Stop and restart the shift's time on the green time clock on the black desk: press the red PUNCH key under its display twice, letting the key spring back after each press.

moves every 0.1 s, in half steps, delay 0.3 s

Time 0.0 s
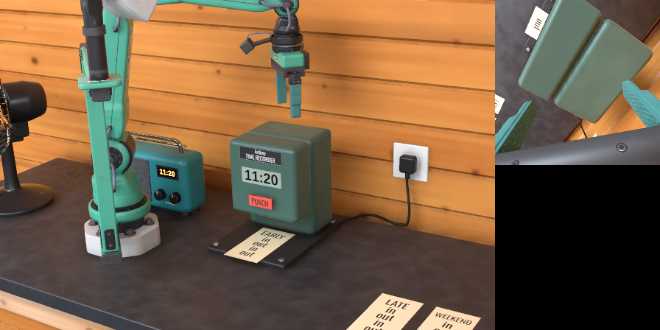C519 R515621686500600500480500598110

hold
R492500488499504498500
R477502468501510496500
R455502441500520494500
R439504419499528492500
R429508406499532492500
R424512399499534490500
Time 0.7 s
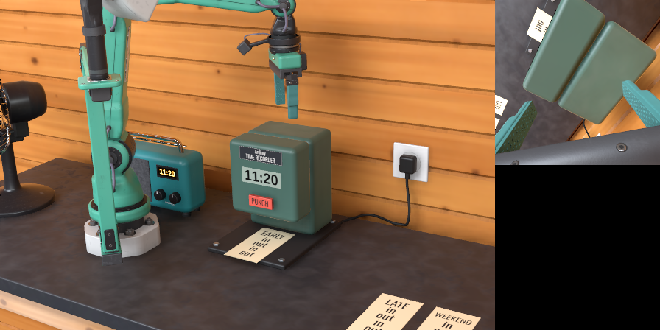C519 R512621682502600500484500599110

R422518397499536490500
R422526397496538489500
R424542403496538489500
R428560408496538489500
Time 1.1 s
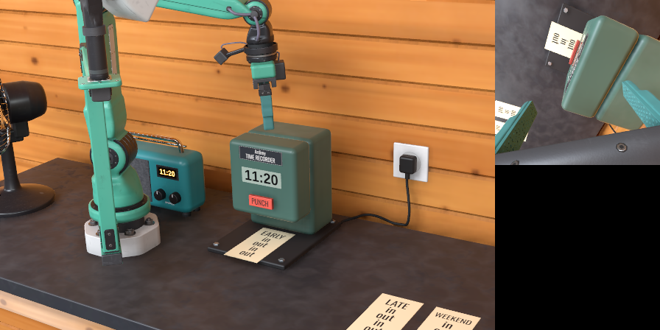C519 R500623667507600498503501600110

R437582424496540489500
R450602443496540489500
R466616467498540486500
R481624487499540485500
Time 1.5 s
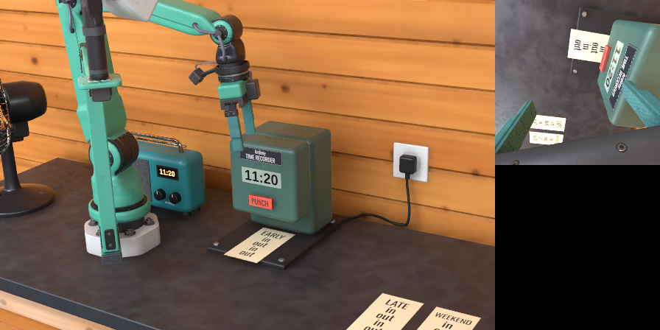C519 R489631652513599494525503597110

R492614503501538485500
R497596509503532489500
R501564510501520491500
R500534506501510496500
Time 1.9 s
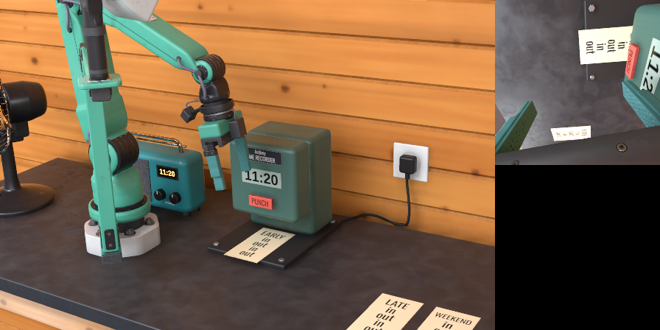C519 R485651649519598490547500589110

hold
hold
hold
R506520506
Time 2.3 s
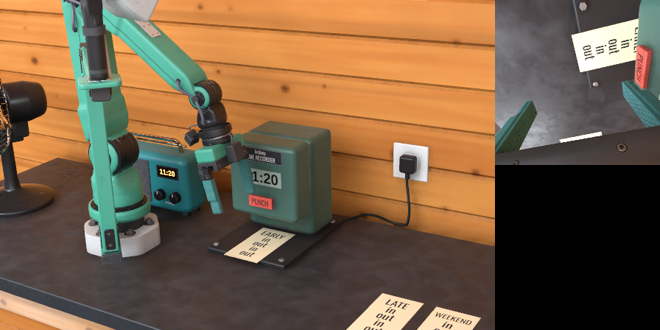C519 R484659650521597489554498584110

R513540513502500499500
R518552523
R520548529504500499500
R520534529
R517520526
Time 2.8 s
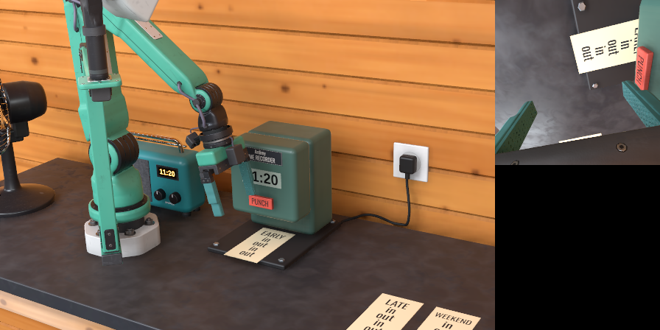C519 R486664651521597489554497584110

R514510523
R510504518
R508502512
R504500507500498500500
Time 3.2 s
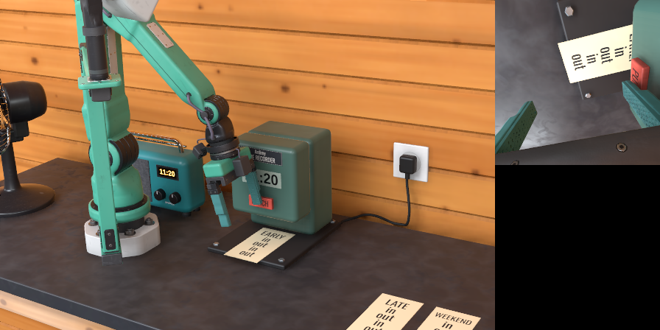C519 R489668655522597491554496584110

hold
hold
hold
R493500492500500500500
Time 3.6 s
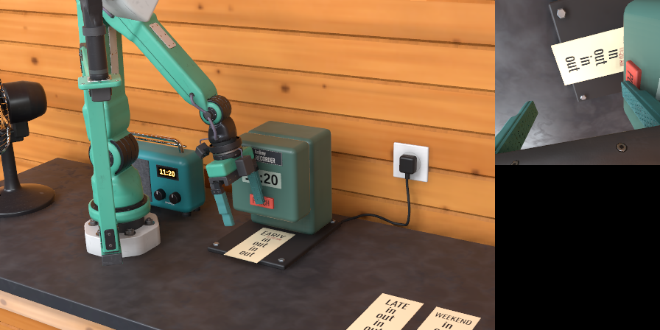C519 R490668657522597491554495584108

R485500480498500501500
R482498477
R488500483498500501500
R500500500500500500500
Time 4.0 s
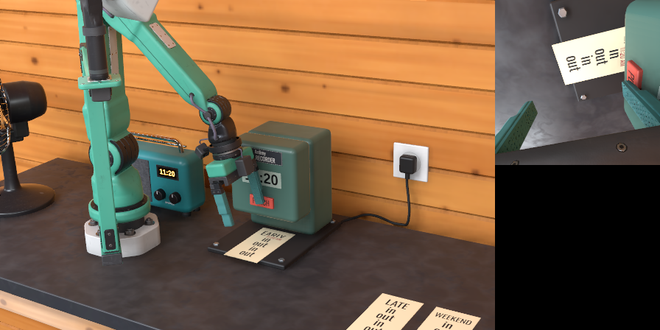C519 R489668655522597491554496584110

R509500514
R514500523502500499500
R513500521502500499500
R511502515
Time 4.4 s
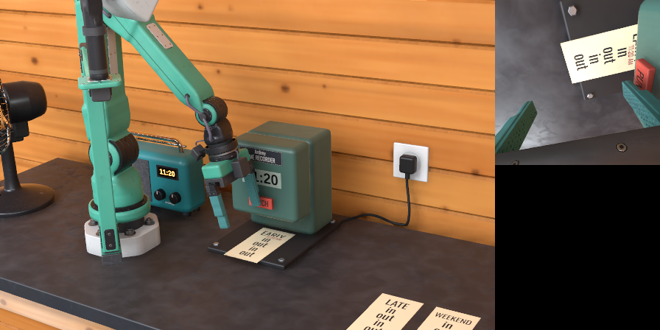C519 R488668654522597490554496584110

hold
R504500505
hold
hold
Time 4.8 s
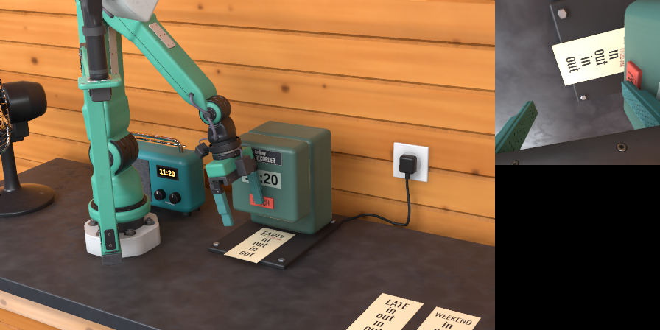C519 R489668657522597491554495584108

R492498488
R480492473498500501500
R455468460496502501500
R435440456494502502500
R426416461494502502500
R429408471495500504500
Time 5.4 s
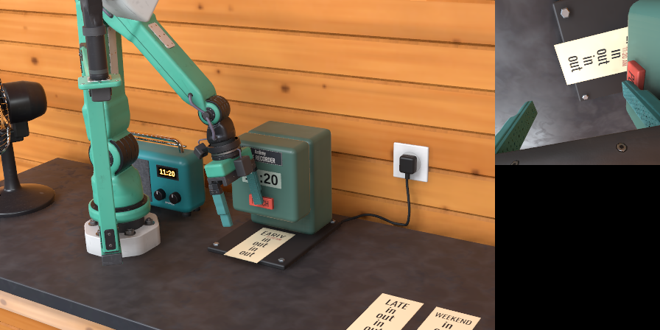C519 R488668654522597490554496584110

R449430481497500503500
hold
hold
hold
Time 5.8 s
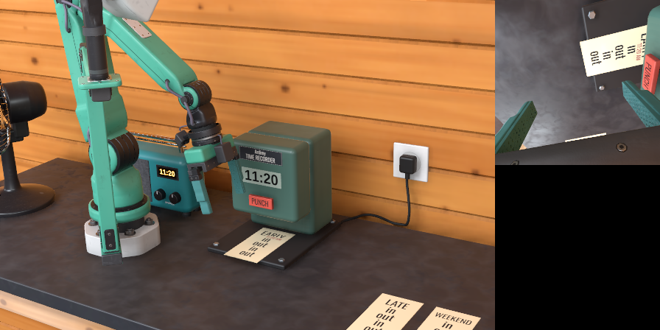C519 R477655649521597487555499584110

hold
hold
hold
hold
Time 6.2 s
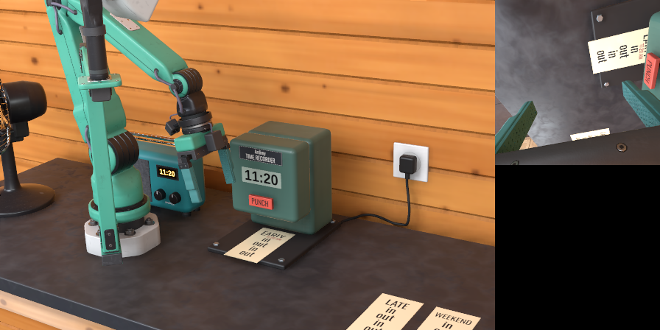C519 R474652648520597487555500584110

hold
hold
hold
hold
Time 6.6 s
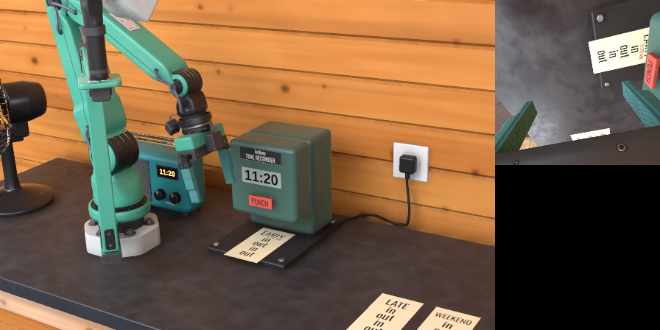C519 R474652648520597487555500584110

hold
hold
hold
hold
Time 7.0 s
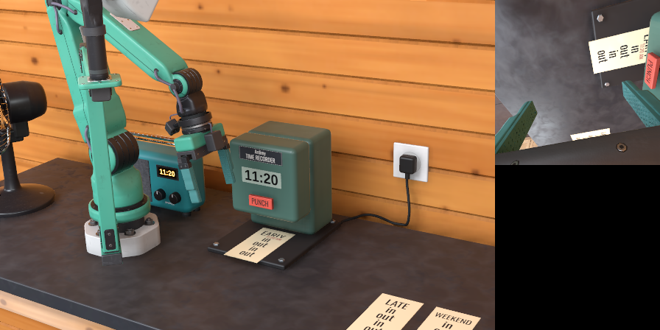C519 R474652648520597487555500584110

done
